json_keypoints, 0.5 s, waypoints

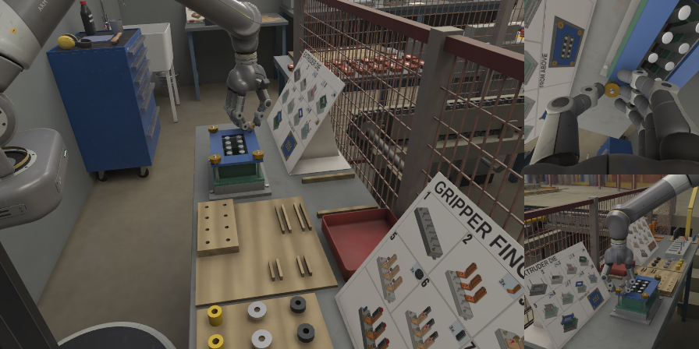R 654 220 993, 0 0 -100, -99 -17 0, 24, tips 0 -24 176, 30 18 177, 0 23 179, -30 17 177. Base. Camera 341 -744 1427, 29 80 -53, 93 -36 -4
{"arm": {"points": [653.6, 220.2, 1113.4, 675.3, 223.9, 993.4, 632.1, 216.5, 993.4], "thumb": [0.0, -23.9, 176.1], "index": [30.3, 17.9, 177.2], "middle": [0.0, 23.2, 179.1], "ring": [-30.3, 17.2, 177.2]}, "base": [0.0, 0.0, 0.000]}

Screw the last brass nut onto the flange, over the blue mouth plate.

{"arm": {"points": [652.2, 219.8, 1113.3, 666.6, 217.3, 993.3, 638.1, 222.5, 993.3], "thumb": [0.0, -17.4, 174.1], "index": [30.3, 18.2, 177.1], "middle": [0.0, 16.0, 176.9], "ring": [-30.3, 17.9, 177.2]}, "base": [0.1, 0.0, 0.000]}
